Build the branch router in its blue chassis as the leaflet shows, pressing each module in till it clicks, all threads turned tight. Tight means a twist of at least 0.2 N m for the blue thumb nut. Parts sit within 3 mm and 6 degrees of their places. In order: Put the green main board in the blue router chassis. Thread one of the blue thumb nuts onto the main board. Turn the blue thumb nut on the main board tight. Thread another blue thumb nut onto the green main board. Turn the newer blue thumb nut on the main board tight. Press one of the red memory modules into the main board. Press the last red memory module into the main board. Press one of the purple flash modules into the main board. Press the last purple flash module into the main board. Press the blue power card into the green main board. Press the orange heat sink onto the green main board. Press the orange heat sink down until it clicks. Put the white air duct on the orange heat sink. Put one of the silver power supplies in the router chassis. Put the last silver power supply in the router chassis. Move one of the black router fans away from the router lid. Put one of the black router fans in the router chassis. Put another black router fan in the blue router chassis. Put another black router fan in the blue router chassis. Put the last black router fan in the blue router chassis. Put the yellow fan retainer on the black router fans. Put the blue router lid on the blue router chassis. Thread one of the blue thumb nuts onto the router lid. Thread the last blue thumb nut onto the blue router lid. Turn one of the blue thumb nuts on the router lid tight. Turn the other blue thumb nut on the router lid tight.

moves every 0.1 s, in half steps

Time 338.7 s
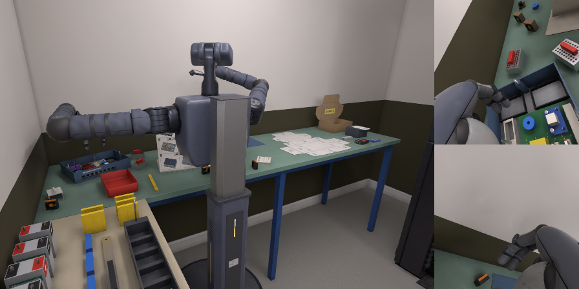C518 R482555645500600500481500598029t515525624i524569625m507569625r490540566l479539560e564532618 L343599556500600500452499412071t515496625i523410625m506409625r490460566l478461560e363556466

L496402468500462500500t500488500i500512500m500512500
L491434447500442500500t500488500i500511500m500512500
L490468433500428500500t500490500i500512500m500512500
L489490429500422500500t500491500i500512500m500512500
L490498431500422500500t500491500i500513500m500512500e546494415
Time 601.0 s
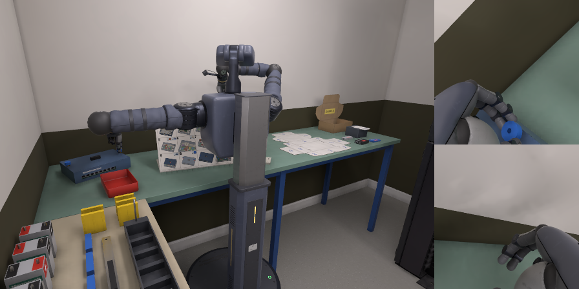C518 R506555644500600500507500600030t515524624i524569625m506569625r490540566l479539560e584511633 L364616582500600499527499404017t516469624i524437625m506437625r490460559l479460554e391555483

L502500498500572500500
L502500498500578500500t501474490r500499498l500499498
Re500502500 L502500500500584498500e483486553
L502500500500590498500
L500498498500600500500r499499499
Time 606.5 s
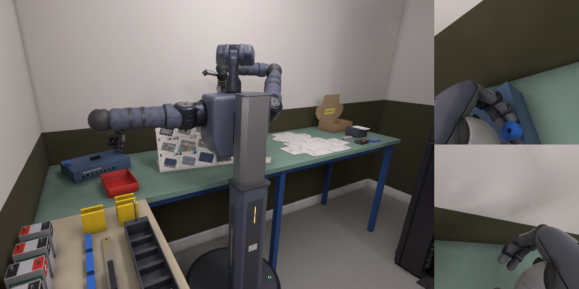C518 R506555644500600500507500600030t515524624i524569625m506569625r490540566l479539560e584511633 L364617582500600499575500434017t517469624i524437625m506437625r490460562l479460556e389554486

L500500500502582498500i498514495r500500497l500500498
L500500500500576500500t500475490l500500498
L500500498500574500500r500499497l500500498
L500500498500574498500
L500500500500572498500r500499498l500499498
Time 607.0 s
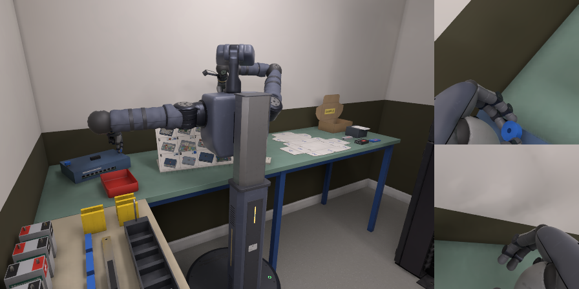C518 R506555644500600500507500600030t515524624i524569625m506569625r490540566l479539560e584511633 L364617582500600499513499401017t516469624i524437625m505437625r490459558l479460553e390555484

L500500498500576498500
L500498498500584500500
L500498500502590500500r500499499l500499499
Re500500498 L502498500500600500500e480490587
L502498500500608500500
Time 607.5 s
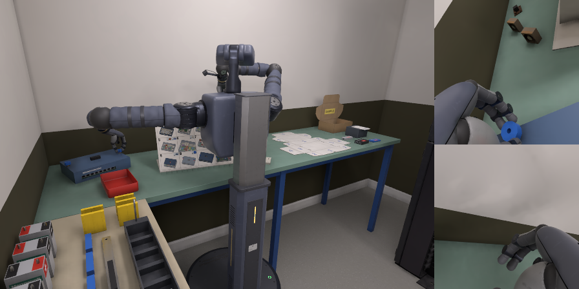C518 R506555644500600500507500600030t515524624i524569625m506569625r490540566l479539560e584511633 L364617582500600500439500421017t516469624i524437625m505437625r490458557l478458551e385553499

L502498500500612500500r499499499
L502498498500612500500e496498618
L502498498500614500500
L502498498498606500500
L502498498498566500500
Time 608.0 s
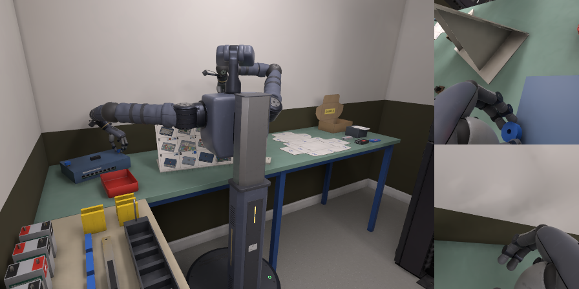C518 R506555644500600500507500600030t515524624i524569625m506569625r490540566l479539560e584511632 L364617582500600501401500511017t515470624i524438625m505437625r490457556l478458551e385553528

L502498498498526502500
hold
hold
L502498498500488500500t500479493i498509497m500510496e499494492
L502498498500476500500t500493498i499503499m500504499
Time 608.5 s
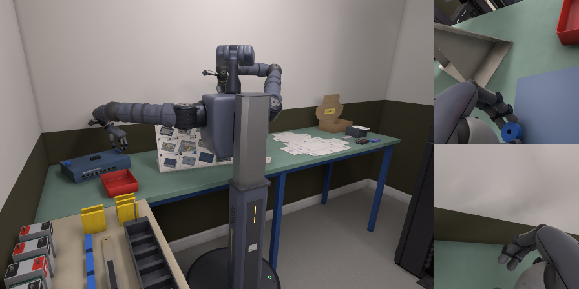C518 R506555644500600500507500600030t515524624i524569625m506569625r490540566l479539560e584511632 L364617582500600500402500519017t515470624i524438625m506438625r490457556l478458551e385553530

L502498498500456500500t500501500i500499500m500499500
L500500498500434500500t501502500i500498500m500498500
L500500498500412500500t501502500i500496500m500497500e496496412
L500500498500396500500t501503500i500496500m500497500
L500498500502388500500
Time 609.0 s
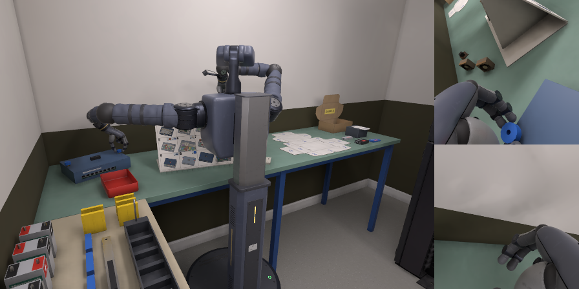C518 R506555644500600500507500600030t515524624i524569625m506569625r490540566l479539560e584511632 L364617582500600499411500455025t515474624i524434625m506434626r490457556l478458551e384552512

L500498500502388500500m500498500r500500501l500500501
L500498500502396500500i500499500r500500503l501502503
L500500500500402502500t500499500i500499500r500501504l501503504
L500500500500410502500r500502507l500501504
L502500500502420500500i500499500r500501504l500501502
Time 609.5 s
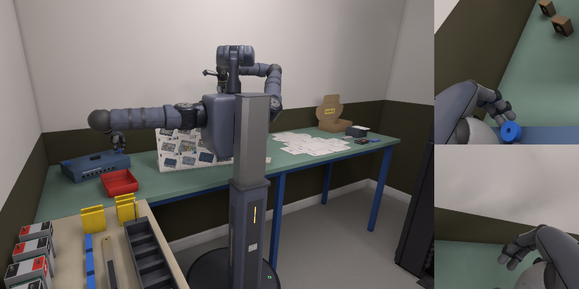C518 R506555644500600500507500600030t515524624i524569625m506569625r490540566l479539560e584511632 L364617581500600499484499401027t515475624i524433625m506432626r490459560l478460555e389555487

L502498500502426500500r500499503l500500502
L500500500500428500500r500500502
L500500500500428500500r500501503l501500502
L500500500500428500500
L500500502500424500500l501500502
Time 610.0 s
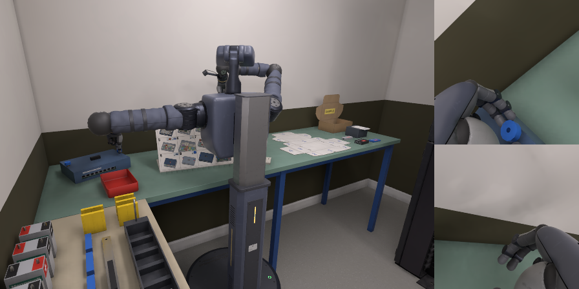C518 R506555644500600500507500600030t515524624i524569625m506569625r490540566l479539560e584511632 L364617581500600499549499413027t515475624i524432625m506432626r490460565l478461558e391556482

L500500502502416500500
L498498502502410500500e483490545
Re500504504 L498498500500400500500l500500501e477480569
L500500500498392500500
L498498502498388502500
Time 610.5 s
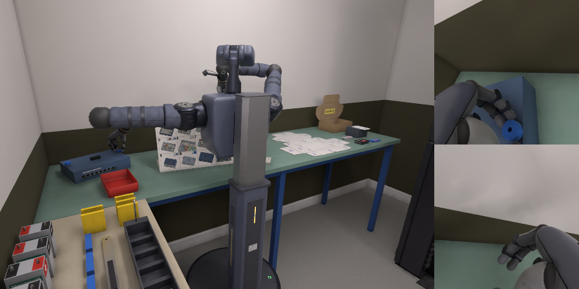C518 R506555644500600500507500600030t515524624i524569625m506569625r490540566l479539560e584512633 L364616581500600501598500480027t515475624i524432625m506432626r490460566l478461559e386552496

L500502502498386500500
L500500500498386500500e493486606
L500500498498392500500
L500498500498428500500
L502500500
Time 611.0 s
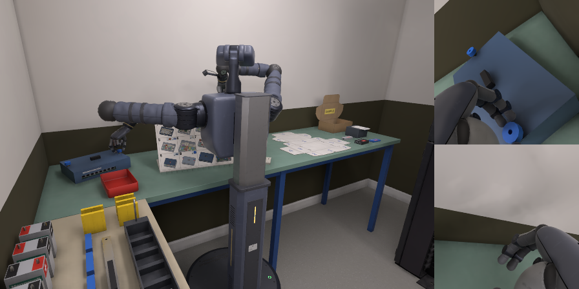C518 R506555644500600500507500600030t515524624i524569625m506569625r490540566l479539560e584512633 L364617582499600500575500566028t515475624i524432625m506432626r490460566l478461559e384550520

hold
hold
L500500500500510500500t500497500i500502500m501504499
L500500500500522500500t500495500i500503500m501506499
L500500500500544500500m500505500
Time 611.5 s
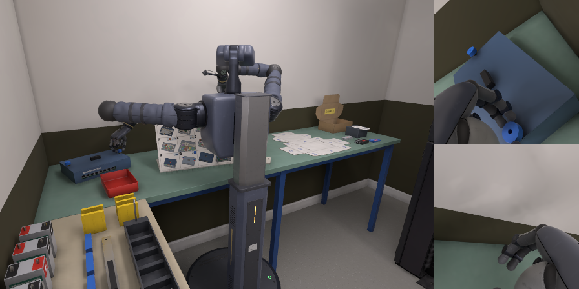C518 R506555644500600500507500600030t515524624i524569625m506569625r490540566l479539560e584512633 L364617582500600500579500562023t515473624i524433625m506435625r490460566l478461559e384551519

L500500498500566500500t500501500i500503500m500504500e500496446
L500500498500588500500i500503501m500499500
L500500498500602498500i500504501
L500500500500610498500t500493499i499501500m500503499
L502500502500612500500t501482495i498506497m500509497r500499498l501500498
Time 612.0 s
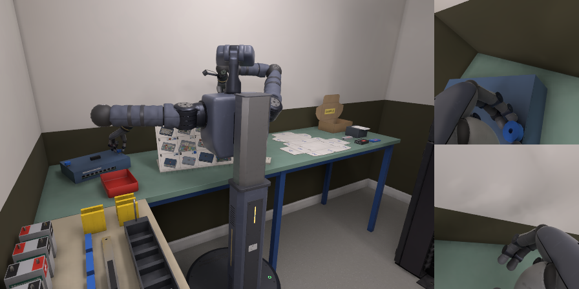C518 R506555644500600500507500600030t515524624i524569625m506569625r490540566l479539560e584512633 L364617581501600500599499485022t515473624i524436626m506436625r490460566l478461559e386552498

L502500500502606500500t502473491i498511495m499514495r500500497
L502498500502598500500t502476491m499512495l501500497
L502498500502588500500t501482494i499510497m499510496r500500497
L502498502502580500500t501480493i499512496m500511495r500500497l501500498
L502498502500574500500t501477492i498513496m500513495l500500498
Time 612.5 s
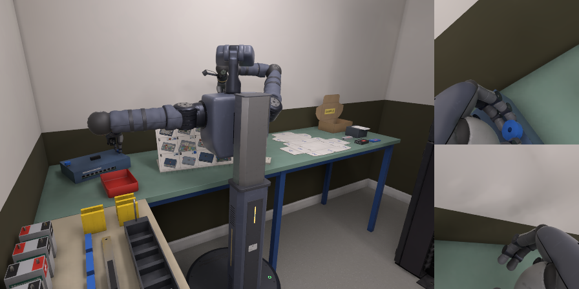C518 R506555644500600500507500600030t515524624i524569625m506569625r490540566l479539560e584512633 L363617581500600500552500415017t516469624i524435625m505438625r490460562l479461556e391555482

L504498500500572500500t501476490i498514495m500513494r500500497l500500498
L504498500500572500500l500500498
L504498500500574500500t501478492i499512496m500512495r500499497l500499498
L504498500500578500500t501476491i499514496m500513494l500499498
L504498500500584498500r500499498l500499498e483488551
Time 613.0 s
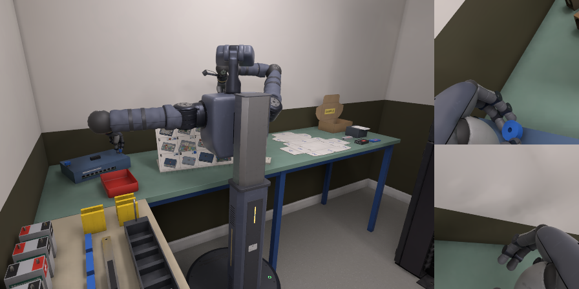C518 R506555644500600500507500600030t515524624i524569625m506569625r490540566l479539560e584512633 L363617582499600500487500401017t516469624i524436625m506438625r490459558l478460553e389555487

L504498500500590498500i498513496r500499498
Re500498500 L504498498500600500500l500499499e480486587
L506498498500608500500t501478492i498511496m500512495r500499499l500499499
L504498498498612500500t501477492i498512496r500498499
L504498496498614500500t502475491m499513494e498496620
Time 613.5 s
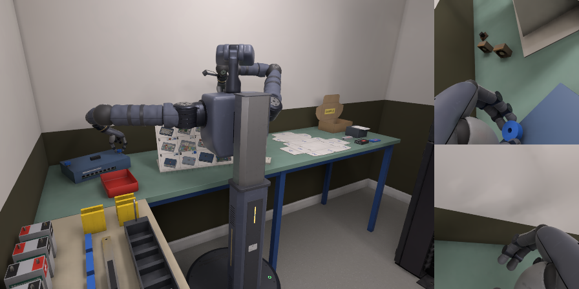C518 R506555644500600500507500600030t515524624i524569625m506569625r490540566l479539560e584511633 L363617582500600501413500450017t515469624i524436625m506438625r490458556l478458551e384553510

L504498496498614502500
L502496496498608502500
L502496496498572500500
hold
hold
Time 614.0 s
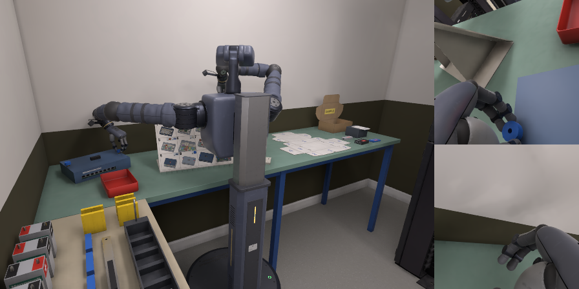C518 R506555644500600500507500600030t515524624i524569625m506569625r490540566l479539560e584512633 L364617582500600501402500521017t515470624i523436625m505439625r490457556l478458551e385553530

hold
L502498496498494502500t501479493i499509497m500510496
L502498496498486502500t500492498i500504499m500504499
L502498496498472500500t500501500i500499500m500499500e497494482
L500498496500456500500t500502500i500498500m500498500
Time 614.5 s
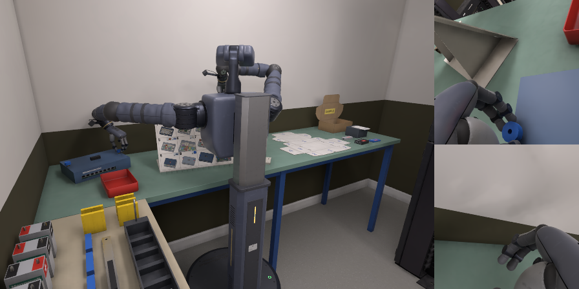C518 R506555644500600500507500600030t515524624i524569625m506569625r490540566l479539560e584511633 L364617582500600500401500511019t514472624i523437625m505439625r490457556l478458551e385553528

L500500496500428502500t501502500i500496500m500497500
L500500496500400502500t502502500i500496500m500497500
L498500496500388500500i500498500e500498384
L498498498500386500500
L500498498500386500500
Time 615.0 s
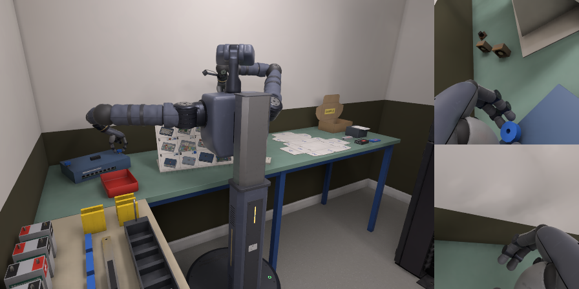C518 R506555644500600500507500600030t515524624i524569625m506569625r490540566l479539560e584511633 L364617581500600499426499433026t515475624i523432625m505434625r490457556l478458551e385552504

L500500500502390500500
L500498500502400500500
L500498500502412500500m500501499
L500498500502420502500
L502498502502424502500
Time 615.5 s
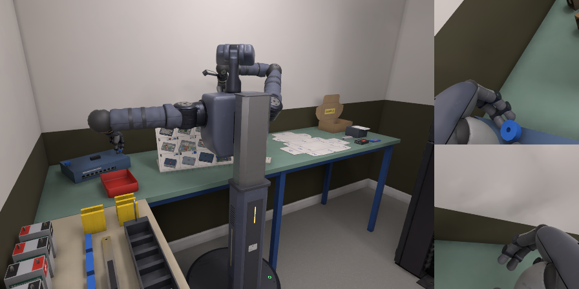C518 R506555644500600500507500600030t515524624i524569625m506569625r490540566l479539560e584511633 L364617581500600499504499400027t515475624i523432625m505434625r490457556l478458551e390554485

L502498502502426500500e509510479
L502500500502428500500
L500500500500424500500
L500498500500420500500
L498498500500416500500
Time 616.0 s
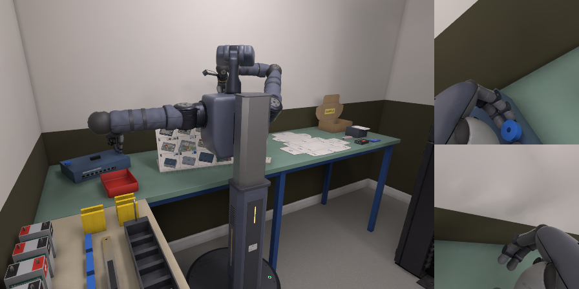C518 R506555644500600500507500600030t515524624i524569625m506569625r490540566l479539560e584512633 L364617581500600499567499425027t515475624i523432625m505434625r490457556l478458551e390555484

Re502500500 L498500502500408500500m500499500r500501501l500500501e480484557
L500500502500398500500
L498496502500390502500r500500501
L500502500498396502500m500499500r500501502l500500501
L502500500498434500500m501499500r500501504l501502505
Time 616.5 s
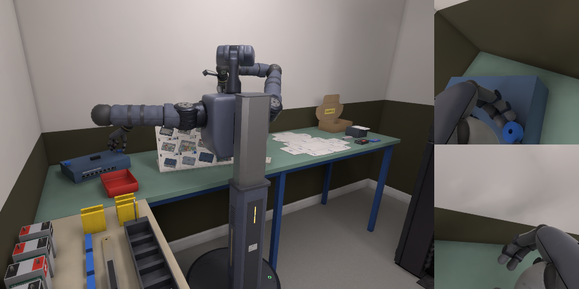C518 R506555644500600500507500600030t515524624i524569625m506569625r490540566l479539560e584511633 L364617582500600500600500507027t515475624i523432625m505433625r490458557l478458552e385551504

L502500500500474500500i500499500l501501503
Lr500501507l501503504
Lm501499500l501502503
hold
Ll500500502
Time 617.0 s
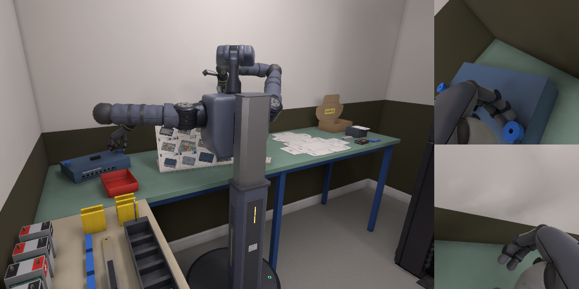C518 R506555644500600500507500600030t515524624i524569625m506569625r490540566l479539560e584512633 L364617581499600501598500519028t515475624i523432625m506432625r491460565l479462558e384551507

L500502502
Lr500500501
Ll500499501
hold
hold
L502500500500506500500t500496500i500503500m500503500
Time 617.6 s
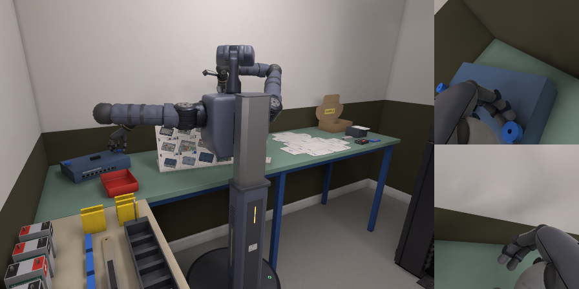C518 R506555644500600500507500600030t515524624i524569625m506569625r490540566l479539560e584512633 L364617582500600500598500519028t515475624i523432625m507431625r491460566l478461559e384551507

L502500500500514500500t500495500i500504500m500504500
L500500500500528500500
L498500500500544500500t500496500i500504500m500504500
L500500500500572498500t500501500i500504500m500504500
L500500498500596500500i500504500m500499500
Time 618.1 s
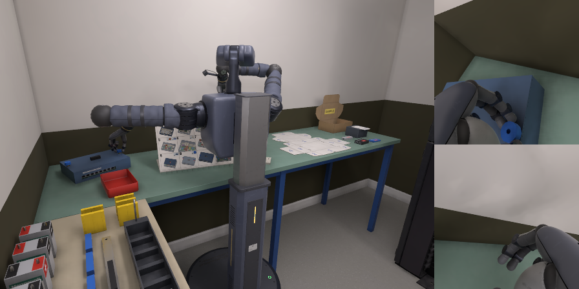C518 R507555644500600500507500600030t515524624i524569625m506569625r490540566l479539560e584512633 L364617582500600500599500483021t516472625i523436625m506436625r491460566l478461559e386553498

L500500498500602500500t500489497i500503499m500503499r500500499l500500499
L502500498500598500500t501477493i499508497m499508497r500500497l500500497
L502500500502590500500t502471489i498513495m499512495l501500497
L502500500502580500500i498515495m499512495r499500497
L502500500500574500500t503474490i498516495m500512495r499500497l501499498
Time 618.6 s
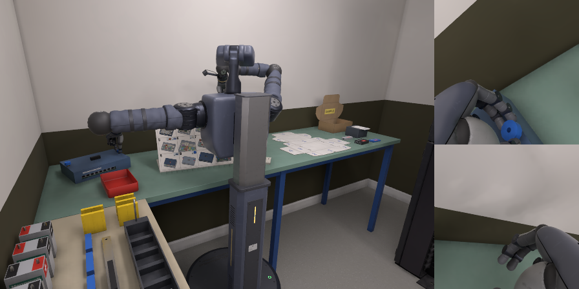C518 R506555644500600500507500600030t515524624i524569625m506569625r490540566l479539560e584512633 L364617581500600500552500415017t515469624i524435625m506437625r490460563l479461557e391556483

L502498502500572500500t503478492i498514495m500511495l501499498
L502498500500572500500t503482495i498511497m500508497r500500497l500500498
L502500500500574500500t503482494r500499497l500500498
L502500500500578500500l500500498
Re502500500 L502498500500584498500t503480493i499512496r500499497l500499498e483486551
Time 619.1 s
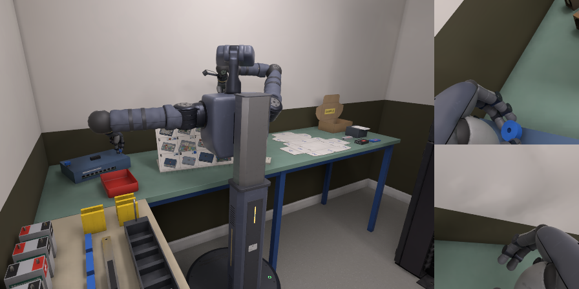C518 R506555644500600500507500600030t515524624i524569625m506569625r490540566l479539560e584512633 L363617582500600499487499401017t515469624i523435625m506437625r490459559l479460553e389555487

L504498500500590498500t502482494l500499498
L504498500500598500500t503479493i498513496m500509496r500499498
L504498500500608500500t502482494i498511496m500508496l500499499
L504498500500612500500t503480493i498512496m500509496r500499499e491492614
L504498498500612500500t503481494i499511497m500508497r500499499
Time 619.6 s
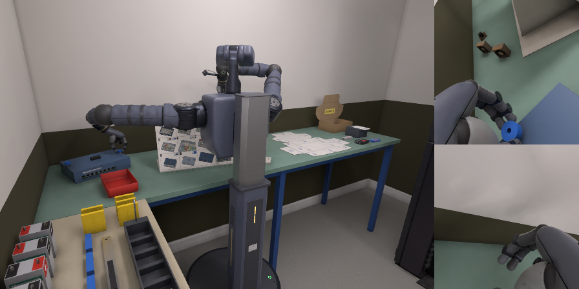C518 R506555644500600500507500600030t515524624i524569625m506569625r490540566l479539560e584512633 L363617582500600500413500450017t515470624i523436625m506438624r490458556l478458551e384552511

L502498498500614500500t503478492i499512496
L502498498500608500500t504475491i498513496m500510496e511500601
L502498498498572500500t504473489i498515495m500511495
hold
hold
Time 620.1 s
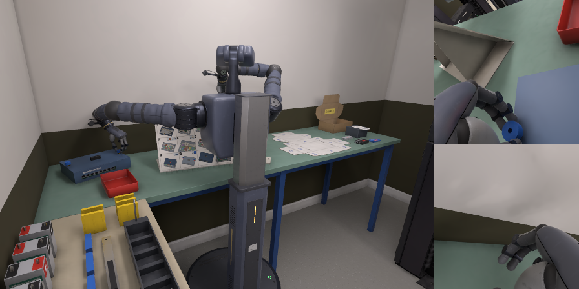C518 R506555644500600500507500600030t515524624i524569625m506569625r490540566l479539560e584512633 L364617582501600500402501521017t516470624i524437625m507439624r490457556l478458551e386552531

L502498494500500502500i497514495
hold
hold
L500498496498490502500t503477492i498511496m499508496
L500498496498478502500t501491498i500504499m500503499
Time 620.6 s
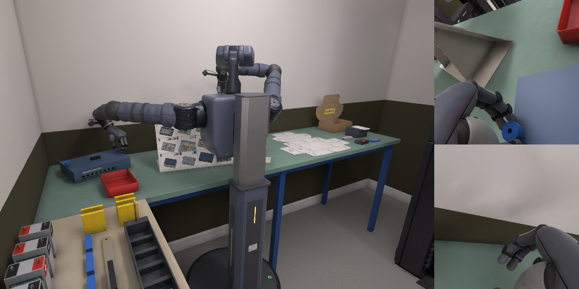C518 R506555644500600500507500600030t515524624i524569625m506569625r490540566l479539560e584512633 L364617582500600500402500519017t515470624i524437625m507439624r490457556l478458551e385552531

L502498496500460502500t500501500i500499500m500499500
L500498496500440500500t500502500i500498500m500498500
L500498496500416500500t501502500i500496500m500497500e493494417
L500500496500396502500t502503500i500496500m500496500
L500500496500386502500
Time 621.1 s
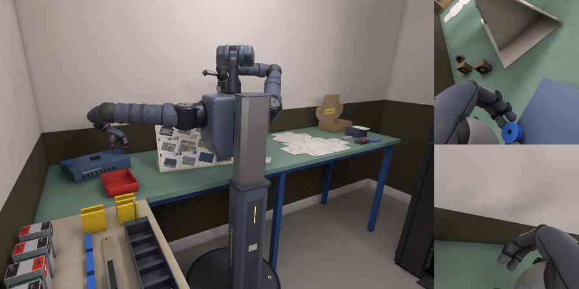C518 R506555644500600500507500600030t515524624i524569625m506569625r490540566l479539560e584512633 L364617582500600499409500459025t515474624i524433625m507435625r490457556l478458551e384552514

L500498498502392500500i500499500
L500496500504432498500m500499500r500501502l500501502
L500498502502474500500m500499500r500501504l501502503
L500500502t499499500r500503505l501502506
L500500500500498500500i500499500m500499500r500501506l500500504
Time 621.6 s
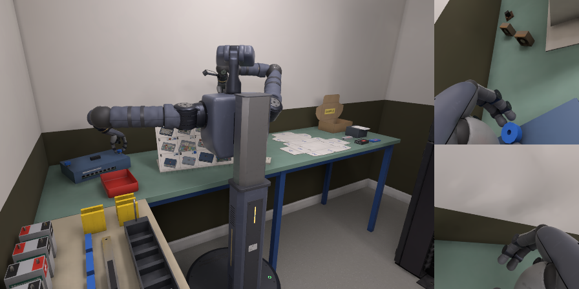C518 R506555644500600500507500600030t515524624i524569625m506569625r490540566l479539560e584512633 L364617582500600500440500420028t516476624i524432625m507432625r490459560l479460554e386553499

Ll500500503
Lt500496500i500504500m500503500r500500505l500501503
Lt500495500m500504500l501501503
Lt500495500
Lt500500499i500504500m500504500
